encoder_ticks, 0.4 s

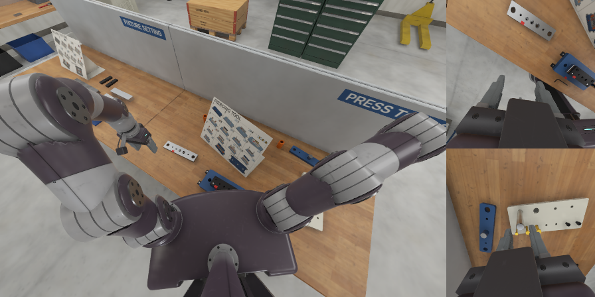R joints 69 34 28 85 -1 32 43, 212 -582 168, -1 -1 -100, -93 37 0, 36. L joints 19 5 19 115 0 41 -34, 359 294 315, 1 1 -100, -25 -97 -1, 66. Torso joints 856. Base. Camera 8 -7 866, 50 -4 -86, -9 -100 0
2830,2439,2371,3016,2039,2411,2542,36,2270,2102,2268,3351,2046,2513,1660,66,856,0,0,2048

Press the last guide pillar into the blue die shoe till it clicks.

2830,2486,2384,2991,2038,2377,2543,36,2270,2102,2268,3351,2047,2513,1660,66,856,0,0,2048
